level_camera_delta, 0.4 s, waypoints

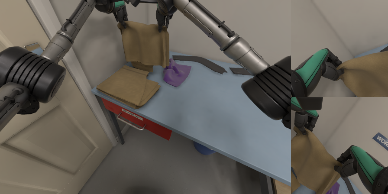R 66 135 578, 5 87 48, 6 -49 87, 3, tips 17 31 124, 21 50 126, 4 48 126, -12 47 122, -28 87 110. L -106 140 675, 15 88 46, -18 48 -86, 3, tips 15 -31 124, 21 -50 125, 3 -48 126, -12 -45 120, -27 -56 108. Base. Head 5 33. Camera 1217, -1 71 70, 100 2 0

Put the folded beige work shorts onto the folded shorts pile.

R499507499500500500497t504541478i497473485m502487492r500500500l501501499 L500505499500500500497t507457477i497526486m503512492r500501499l500500500 B500500500 E499500
